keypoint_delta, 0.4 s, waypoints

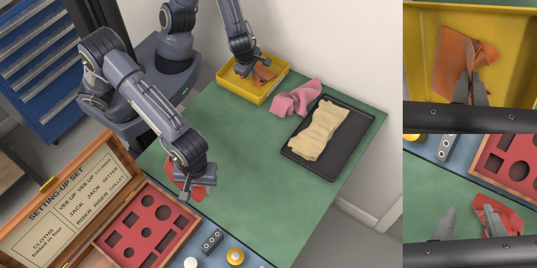R -102 929 435, 0 100 0, -99 0 15, 42. L 86 1043 962, 20 95 25, -59 32 -74, 5. Camera 1091, -9 83 55, 99 10 0

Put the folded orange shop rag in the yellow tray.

R500500500 L496512496492502490488508484
